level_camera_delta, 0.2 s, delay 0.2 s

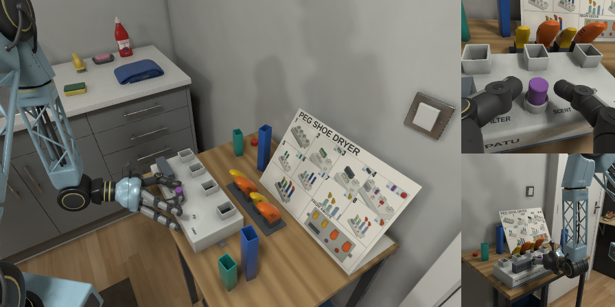R -191 653 606, 93 28 25, 28 -7 -96, 37, tips 0 -31 176, 30 124 157, 0 29 178, -30 122 160. Base. Camera 753, -2 64 77, 100 3 0

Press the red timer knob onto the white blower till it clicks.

R501443502517505513508t500496500i500500500m500503500r500504496 B500500500
